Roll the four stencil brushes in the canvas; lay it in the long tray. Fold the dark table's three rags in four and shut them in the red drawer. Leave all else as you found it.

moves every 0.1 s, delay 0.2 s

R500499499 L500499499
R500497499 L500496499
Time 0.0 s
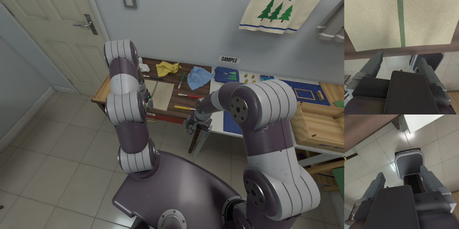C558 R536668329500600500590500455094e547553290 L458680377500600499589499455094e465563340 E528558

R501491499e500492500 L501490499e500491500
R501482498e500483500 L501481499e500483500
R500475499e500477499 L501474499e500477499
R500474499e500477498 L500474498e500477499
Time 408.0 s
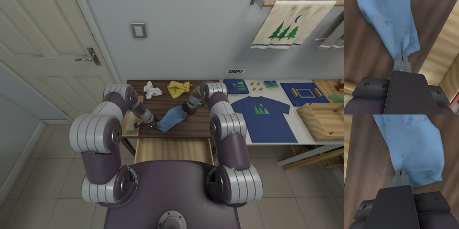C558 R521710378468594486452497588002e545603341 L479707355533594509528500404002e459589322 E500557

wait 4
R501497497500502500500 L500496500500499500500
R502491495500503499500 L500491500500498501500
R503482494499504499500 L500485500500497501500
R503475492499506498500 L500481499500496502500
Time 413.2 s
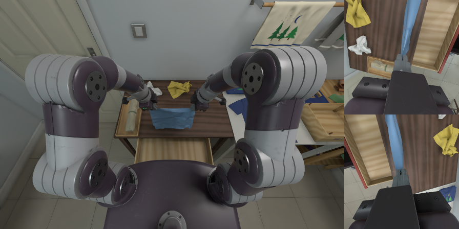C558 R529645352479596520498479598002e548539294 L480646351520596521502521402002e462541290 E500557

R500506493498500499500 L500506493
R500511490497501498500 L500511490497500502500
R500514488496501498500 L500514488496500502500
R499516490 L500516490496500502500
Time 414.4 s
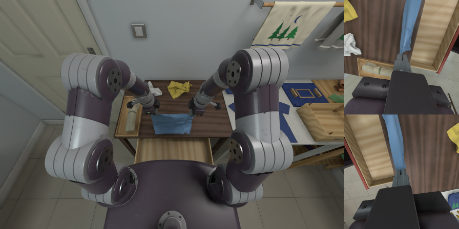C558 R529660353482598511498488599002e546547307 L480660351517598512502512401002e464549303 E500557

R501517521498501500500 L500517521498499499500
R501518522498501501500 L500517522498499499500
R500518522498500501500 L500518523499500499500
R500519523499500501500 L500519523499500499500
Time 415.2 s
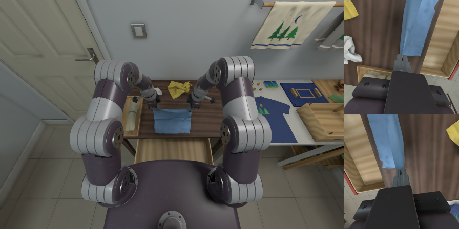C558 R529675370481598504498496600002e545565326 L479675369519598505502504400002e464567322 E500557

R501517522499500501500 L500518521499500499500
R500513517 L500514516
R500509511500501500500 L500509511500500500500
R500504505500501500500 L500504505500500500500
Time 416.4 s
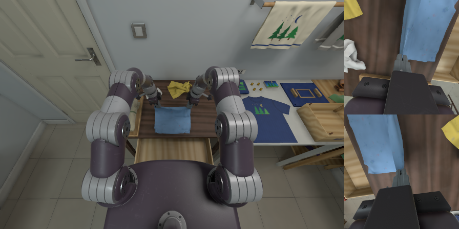C558 R529687384479598500498500600002e546581335 L479687382521598501502500400002e463583331 E500557

R498508477 L498508478
R498511476 L498511477
R499511477 L498512477
R498512477 L498512478
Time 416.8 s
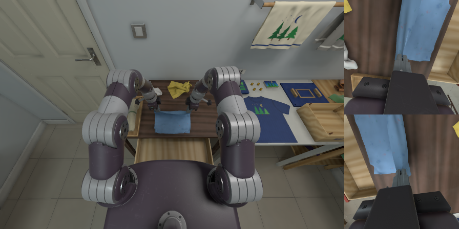C558 R528690376479598500499500600002e545579333 L478690375521598501502500400002e463580330 E500557

R498512478 L498513478
R498514479 L498513479
R498514481501500500500 L499514481
R498515482 L499515482501500500500
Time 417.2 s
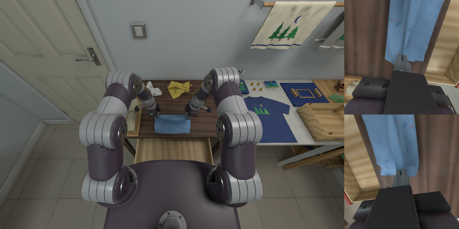C558 R528696367479598500499500600002e544578332 L478696366521598501502500400002e463580328 E500557

R498515482 L499515482
R498514483501500501500 L499514483501500500500
R499513486 L499514486501500500500
R500513488501500500500 L499513488
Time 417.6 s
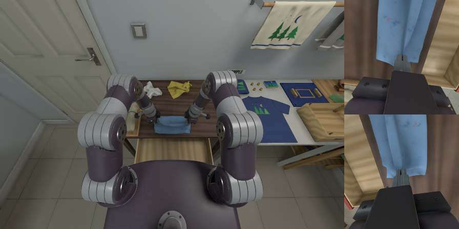C558 R527702359479598500498499600002e543581331 L478702358521598502502501400002e463583327 E500557

R499512491501500500500 L500512490501500500500
R499511493 L500510492
R500508494501500500500 L500508494501500500500e501506502
R500505495501500500500 L500506496
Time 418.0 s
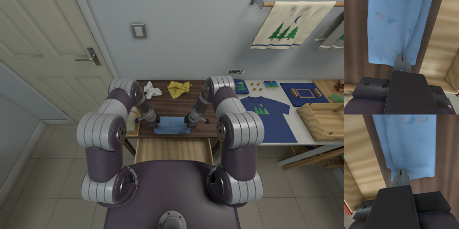C558 R527708355479598502498498600002e543585330 L478708354521598503502502400002e463587326 E500557

R500502497 L500503497
hold
hold
hold
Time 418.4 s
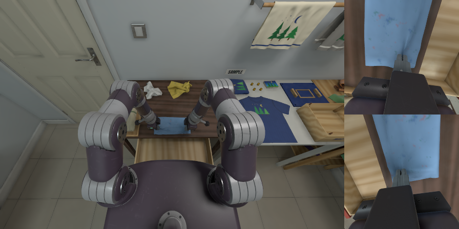C558 R527710354479598503498497600002e543588329 L478710353521598504502503400002e463589326 E500557

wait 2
L500500496
R501499498 L500500494
L500500493
R501499498 L500500493
hold
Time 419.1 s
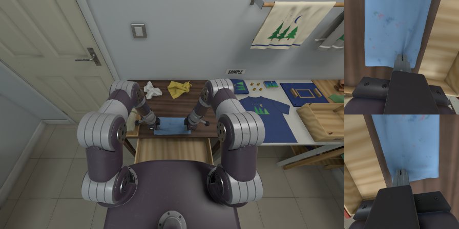C558 R527710354479598503498497600002e543588329 L478710352521598504502503400002e463588325 E500557

hold
hold
R501500497500500500510 L500500497500500500510
R501500495500500500512 L500500495500500500511
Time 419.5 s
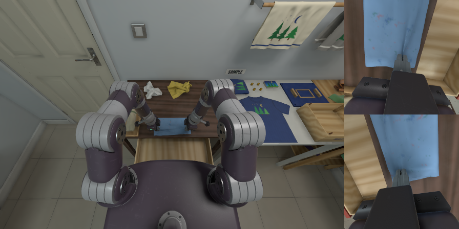C558 R527710354479598503498497600002e543588329 L478710351521598504502503400002e463588325 E500557

R500500495 L500500495
R499499495500500500507 L500500495500500500507
R500500495 L500499495
R500500495500500500507 L500499495500500500507
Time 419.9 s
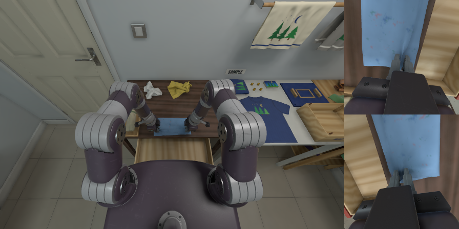C558 R527710352479598503498497600014e543588328 L478710349521598504502503400013e464588324 E500557

R500499495 L500499495
R500499495 L500499495
R500498495 L500498495
R500496495 L500496495
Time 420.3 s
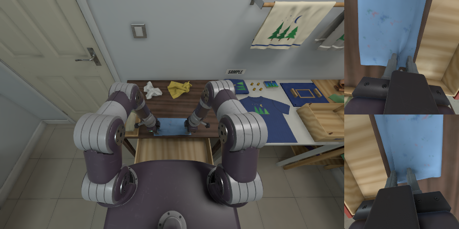C558 R527711351479598503498497600028e543588327 L478711348521598504502503400027e464588323 E500557

R500491495 L500491496
R500487495 L500487495
R500481496 L500481497
R500478498 L500478497
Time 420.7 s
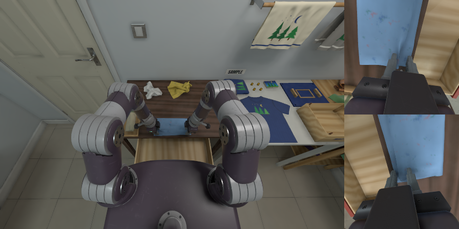C558 R528710349479598503498497600028e543586326 L478709346521598504502503400027e464586322 E500557

R500478499 L500478499
R500482499 L500482499
R500489499 L500489500
L500496499
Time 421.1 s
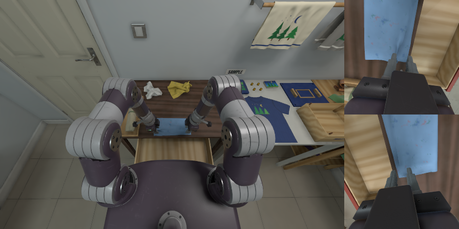C558 R528702349479598503498497600028e544578324 L478702346521598504502503400027e463579320 E500557

hold
hold
L500501498
L500504498501500500497
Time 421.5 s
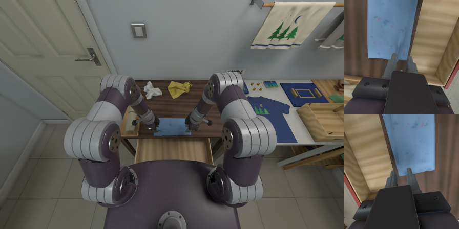C558 R528698349479598503498497600028e544576324 L478698346521598504502503400027e463576319 E500557

L500507498
L500509498500500500496
L499511498
L499512498
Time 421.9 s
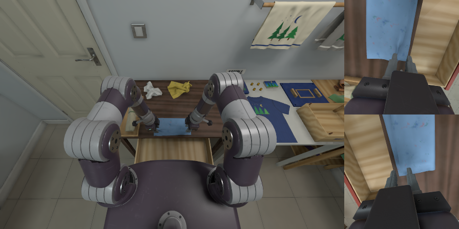C558 R528698349479598503498497600028e544576324 L478700345521598504502504400024e463578319 E500557

L499512498
L500512498
L500511499
L500510499501500500497
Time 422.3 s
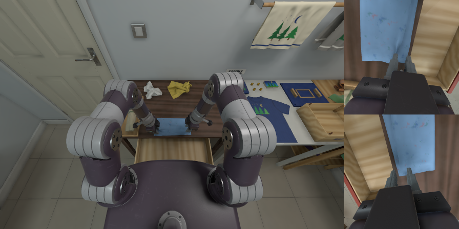C558 R528698349479598503498497600028e544576324 L478705345521598503502503400021e463583320 E500557

L500508498501500500497
L500505499
hold
hold
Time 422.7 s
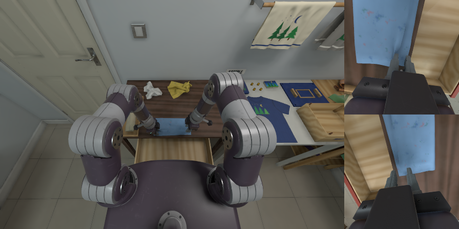C558 R528698349479598503498497600028e544576324 L478709345521598504502503400018e463587320 E500557

L500499500
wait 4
L500500499
hold
L500501499
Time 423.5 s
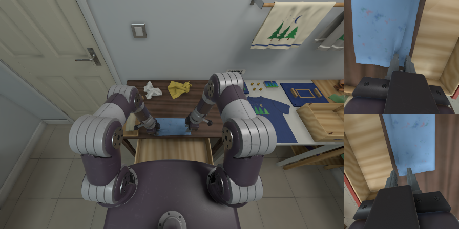C558 R528698349479598503498497600028e544576324 L478710345521598504502504400018e463588320 E500557

L500501499500500500496
L500501498
L500501497500500500496
L500501496
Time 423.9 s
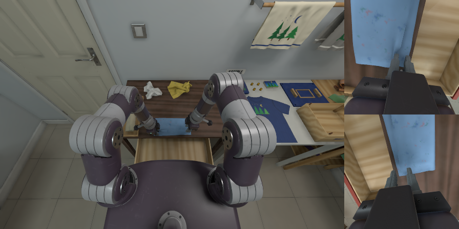C558 R528698349479598503498497600028e544576324 L478711345521598504502504400016e463588320 E500557

L500501496500500500497
L500501496
L500500496500500500504
L500501496
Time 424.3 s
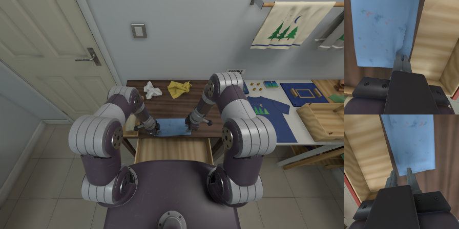C558 R528698349479598503498497600028e544576324 L478711344521598505502504400004e463589319 E500557

hold
hold
L500501498499500500500
hold
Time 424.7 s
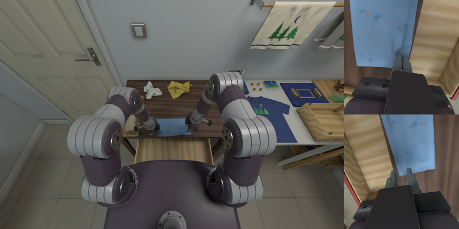C558 R528698349479598503498497600028e544576324 L478711344521598505502505400006e463589319 E500557

hold
L500498498
L500495499
L500490501
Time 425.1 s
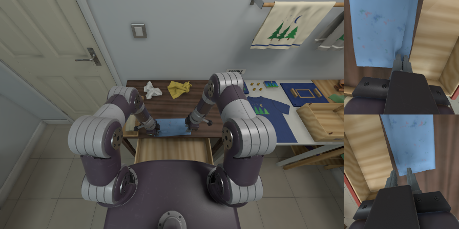C558 R528698349479598503498497600028e544576324 L478711343521598504502504400006e463588319 E500557

L500484504
L500479507
L500477509
L500481508
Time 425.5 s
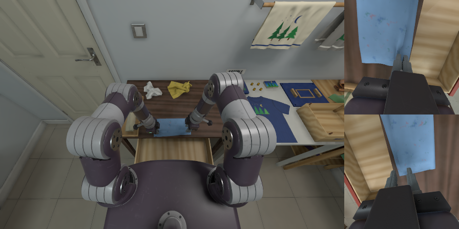C558 R528698349479598503498497600028e544576324 L478706345521598504502504400006e463585319 E500557

L500486506
L500492503
hold
hold
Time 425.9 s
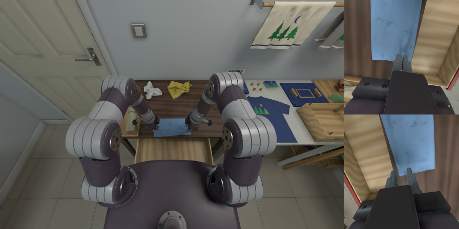C558 R528698349479598503498497600028e544576324 L477699348521598504502504400006e463578320 E500557

hold
hold
hold
L501500499
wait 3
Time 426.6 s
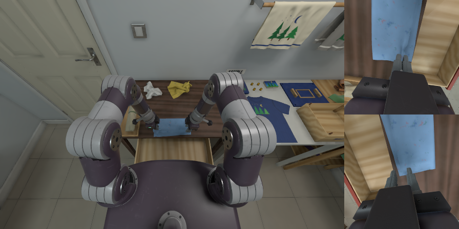C558 R528698349479598503498497600028e544576324 L478699348521598504502504400006e463578320 E500557

L500501500500500500503
L500505501499500500513
L501510503
L501513504498500500507
L501515503
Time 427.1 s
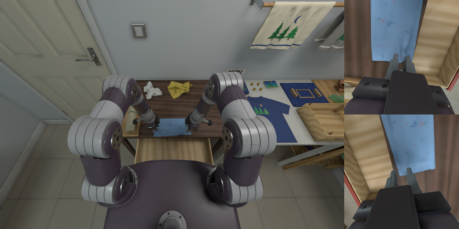C558 R528698349479598503498497600028e544576324 L478701349521598503502503400019e463579321 E500557

L500515503499500500500
L500514502499500500500
L500511501
L500508500
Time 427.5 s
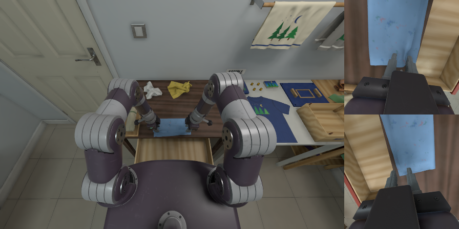C558 R528698349479598503498497600028e544576324 L478707350521598500502500400026e464585325 E500557

L500504499
L500501499
hold
hold
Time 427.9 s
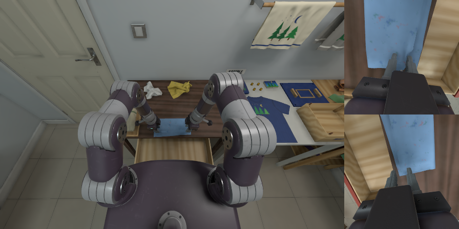C558 R528698348479598503498497600028e544576324 L478710351521598500502499400026e464589326 E500557

hold
L500500499
hold
L500501499
L500501499
L500501499
hold
L500501499500500500491
hold
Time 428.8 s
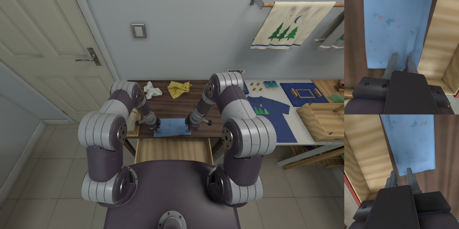C558 R528698349479598503498497600028e544576324 L478711351521598500502500400026e464589326 E500557

L500501499500500500503
hold
L500501499500500500492
hold
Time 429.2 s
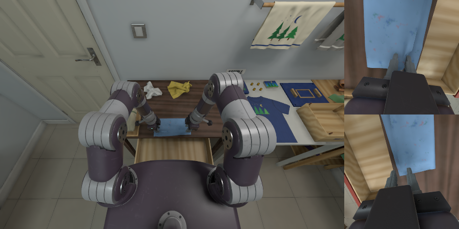C558 R528698349479598503498497600028e544576324 L478711351521598500502499400020e464589326 E500557

hold
L500501499500500500503
L500501499500500500497
hold
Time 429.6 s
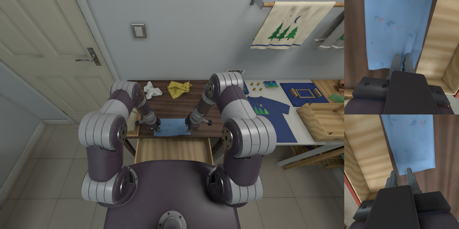C558 R528698349479598503498497600028e544576324 L478711351521598500502499400013e464589326 E500557

hold
hold
L500501499501500500497
L500501499501500500497
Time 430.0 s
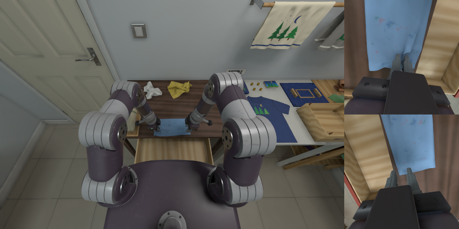C558 R528698349479598503498497600028e544576324 L478711351520598500502499400010e464589326 E500557

L500501500500500500503
hold
L500501499500500500495
hold
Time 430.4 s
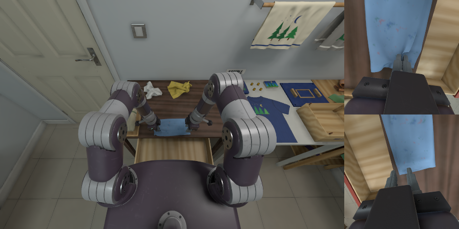C558 R528698349479598503498497600028e544576324 L478711351520598500502500400005e464589326 E500557

hold
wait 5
L500498500
L501494501
L501489502
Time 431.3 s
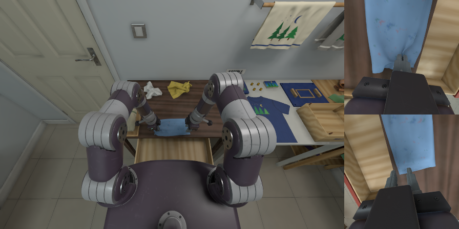C558 R528698349479598503498497600028e544576324 L478711351520598500502500400002e464589326 E500557

L502484504
L502482506500500499500
L503482507500500499500
L503481509
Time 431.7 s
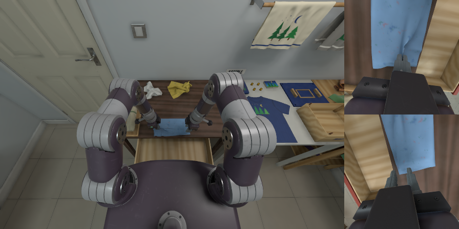C558 R528698348479598503498497600028e544576324 L478707352520598500502500400002e464586326 E500557

L503482510
L503484511
L502486510
L502489507
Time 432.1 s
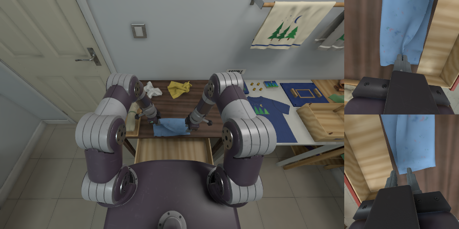C558 R528698349479598503498497600028e544576324 L480699357521598501502500400002e464580325 E500557

L501492504
hold
L500498500
hold
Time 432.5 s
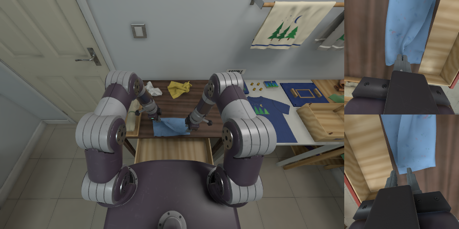C558 R528698348479598503498497600028e544576324 L480695360521598500502500400002e464578325 E500557

hold
R497502500500501500500
R494506501500502500500
R489510502499503500500
R486513503499505500500
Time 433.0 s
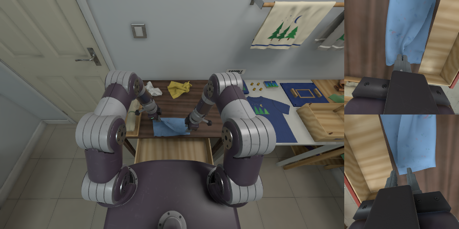C558 R527699349479598503499497600028e543576324 L480695360521598500502500400002e464578325 E500557

R486515504499505500500
R488516504499505500500
R492514502499503500500
R495511501500502500500
